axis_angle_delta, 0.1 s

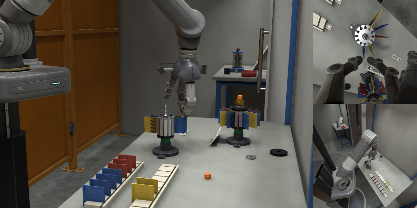R 427 419 1013, -11 7 -99, -78 61 13, 12, tips 0 -18 175, 30 119 162, 0 17 178, -30 120 161. Base. Camera 1180 -692 1296, -61 77 -20, 79 62 0

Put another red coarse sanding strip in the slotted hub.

position: 0.0 -2.8 3.0; rotation: -0.02 0.00 -1.00 3.7; gripper: 1.3; thumb: 0.0 -0.1 0.0; index: 0.0 0.5 -0.4; middle: 0.0 0.1 0.0; ring: 0.0 0.3 -0.3
